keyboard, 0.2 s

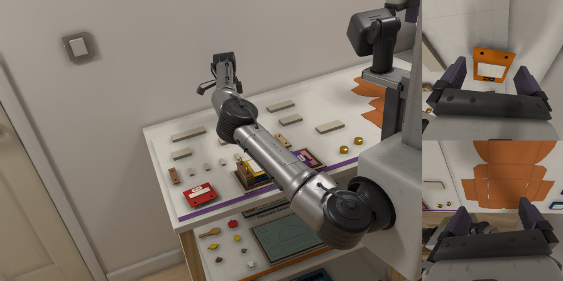R 544 411 1197, 0 100 0, 87 0 49, 94. L -29 630 1205, 0 100 0, -2 0 100, 94. Base. Camera 684, -9 53 84, 99 16 0

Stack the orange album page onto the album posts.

L> d5 f1
